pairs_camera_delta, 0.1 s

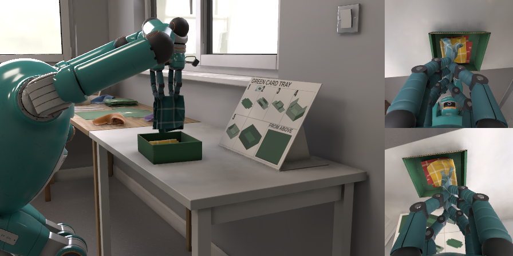R -116 -118 1589, 9 98 20, -29 -17 94, 0, tips 0 -7 145, 12 7 146, -12 5 147. L -62 -122 1605, -6 99 15, 29 16 -94, 0, tips 0 8 146, 12 -5 147, -12 -4 147. Base. Camera 365, -1 -99 -17

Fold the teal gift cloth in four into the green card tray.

R: position x=+0 y=+0 z=+1 thumb thumb_x=+0 thumb_y=+10 thumb_z=-5 index index_x=+0 index_y=-5 index_z=-2 middle middle_x=+0 middle_y=-8 middle_z=-3 | L: position x=+0 y=+0 z=+1 thumb thumb_x=+0 thumb_y=-10 thumb_z=-4 index index_x=+0 index_y=+8 index_z=-3 middle middle_x=+0 middle_y=+10 middle_z=-5 | base forward=-3 left=-24 turn_left=+1.3
